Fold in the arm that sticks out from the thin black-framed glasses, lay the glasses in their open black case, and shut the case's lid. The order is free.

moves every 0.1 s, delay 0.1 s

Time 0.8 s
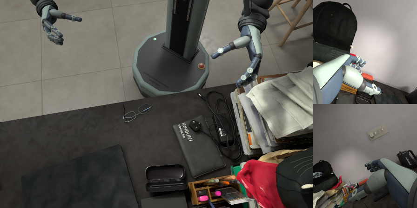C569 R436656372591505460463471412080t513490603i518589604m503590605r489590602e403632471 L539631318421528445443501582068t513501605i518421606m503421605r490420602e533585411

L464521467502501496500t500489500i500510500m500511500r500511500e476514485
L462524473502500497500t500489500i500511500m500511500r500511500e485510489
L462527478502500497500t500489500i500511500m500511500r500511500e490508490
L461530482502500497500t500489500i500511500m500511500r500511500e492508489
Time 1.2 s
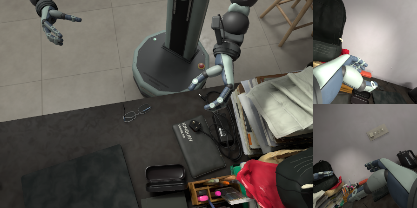C569 R436656372591505460463470412080t513490603i518589604m503590605r489590602e403632471 L525639307422533447444501583044t513490605i518432606m503433605r490432602e527588407

L461534486503501496500t500490500i500511500m500511500r500511500e494508487
L461536492503501496500t500490500i500506500m500505500r500505500e495508485
L463538498503500496500t500497500i500506500m500505500r500505500e497508484
L465539503502500496500t500496500m500504500r500504500e497509483
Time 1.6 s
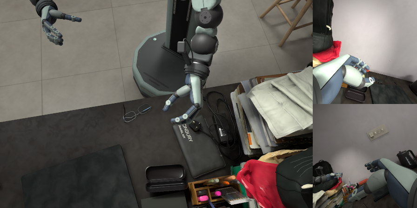C569 R436656372591505460463471412080t513490603i518589604m503590605r489590602e403632471 L506656302423540450446501584021t513477605i518444606m503444605r490443602e524592400

L467540509502500496500t500498499i500503499m500501499e498511481
L469541514503501496500t500492498i500505498m500502499e498512479
L472541519503501496500t500498500i500501500m500501500e497513479
L476540524503501495500t500498500i500501500e492515482
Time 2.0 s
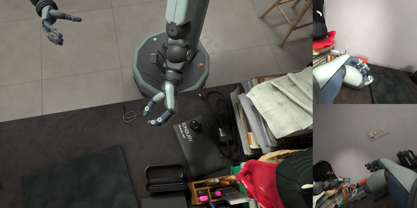C569 R436656372591505460463471412080t513490603i518589604m503590605r489590602e403632471 L494671306425545452446500584013t513473604i518449604m503446605r490446602e524595395

L480540530503501495500t500496499i500502500m500502500e489517485
L485537534503501495500t500501500i500498500m500500501e484518491
L490534536503501495500m500499500e485518492
L494528533503501495500m500499500e488516494
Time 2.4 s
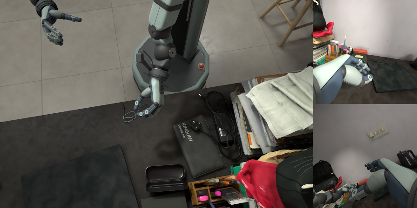C569 R436656372591505460463470412080t513490603i518589604m503590605r489590602e403632471 L486689321428553456448500585012t513472604i518448605m503447606r490446602e518603389

L498521526503501497500t500502501e494512492
L501513517502500498500e497508492
L502505508e500505494
L501501503500500500500
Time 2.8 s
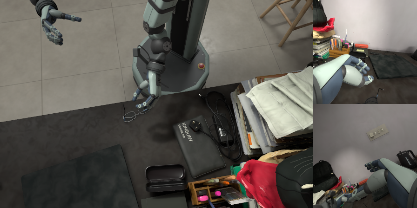C569 R436656372591505460463470412080t513490603i518589604m503590605r489590602e403632471 L485696329430557458448500585015t512474605i518447605m503447605r490446602e517606386

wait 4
L502499500
hold
hold
hold
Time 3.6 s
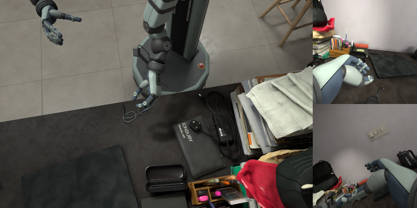C569 R436656372591505460463470412080t513490603i518589604m503590605r489590602e403632471 L485695329430557458448500586015t513474605i518447605m503447605r490446602e517606386

L492498501503503499500
L481496501507507499500
L471494500510510498500
L466495500512512498500
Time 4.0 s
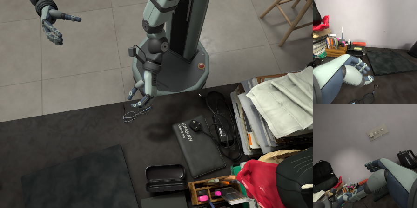C569 R436656372591505460463470412080t513490603i518589604m503590605r489590602e403632471 L478694329428561468455493589015t513474605i518447605m503447605r490446602e523603385

L466500500513513497500
L471506499514513497500
L481518497514512497500
L491527495514511497500
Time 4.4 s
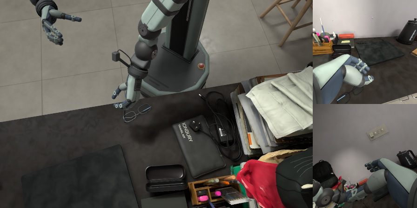C569 R436656372591505460463470412080t513490603i518589604m503590605r489590602e403632471 L465697330427568494471477593015t513474605i518447605m503447605r490446602e529604379

L500531497514509496500
L507528500513507494500
L514520506510504492500
L519513510508502490500
